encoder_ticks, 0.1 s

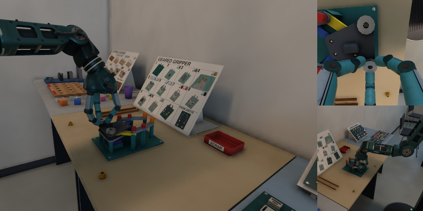R joints -7 13 78 -34 -69 -121, 502 -6 85, 0 -1 -100, -70 72 -1, 21, tips 0 -18 152, 16 9 152, -16 10 152. Torso joints 833. Base. Camera 203 -489 318, 73 61 -31, 66 -75 7
1966,2199,2938,1662,1268,672,21,0,-18,152,16,9,152,-16,10,152,833,0,0,2048

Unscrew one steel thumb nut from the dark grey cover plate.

2011,2152,3002,1841,1411,327,6,0,-3,145,-3,-2,141,2,-1,141,833,0,0,2048
